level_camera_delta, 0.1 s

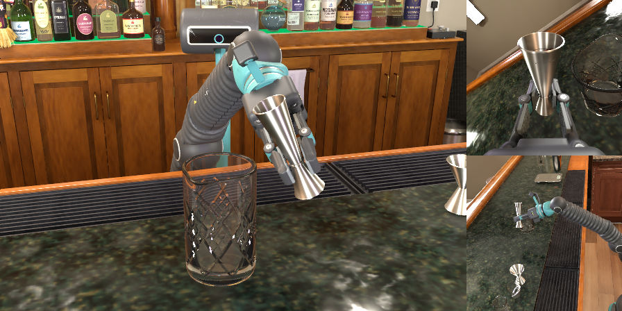R 75 235 575, 19 37 -91, -90 43 -1, 20. Camera 1347, 0 36 93, 100 0 0

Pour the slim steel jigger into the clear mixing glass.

R497501499504500483480
